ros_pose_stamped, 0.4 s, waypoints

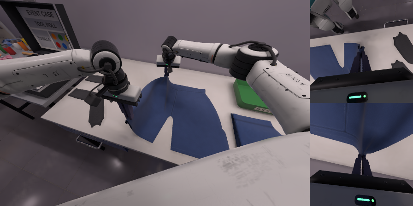R 701 -257 922, 41 -18 -89, 39 92 -1, 5. L 394 26 975, -2 -2 -100, 53 85 -2, 7. Base. Head -15 52. Camera 143 -20 1360, 59 -16 -79, -26 -97 0
right_pose: {position: {x: 0.7007, y: -0.2571, z: 0.9220}, orientation: {x: 0.194, y: 0.954, z: -0.048, w: 0.224}}
right_gripper: {position: 0.0051}
left_pose: {position: {x: 0.3937, y: 0.0258, z: 0.9748}, orientation: {x: -0.274, y: -0.962, z: 0.010, w: 0.007}}
left_gripper: {position: 0.0067}
base: {forward: 0.0000, left: 0.0000, turn_left: 0.000}
head: {pan: -0.263, tilt: 0.907}

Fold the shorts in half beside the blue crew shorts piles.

right_pose: {position: {x: 0.6900, y: -0.2750, z: 0.9363}, orientation: {x: 0.206, y: 0.953, z: -0.051, w: 0.217}}
right_gripper: {position: 0.0066}
left_pose: {position: {x: 0.3748, y: -0.0079, z: 0.9977}, orientation: {x: -0.275, y: -0.961, z: 0.034, w: 0.014}}
left_gripper: {position: 0.0040}
base: {forward: -0.0002, left: 0.0000, turn_left: 0.000}
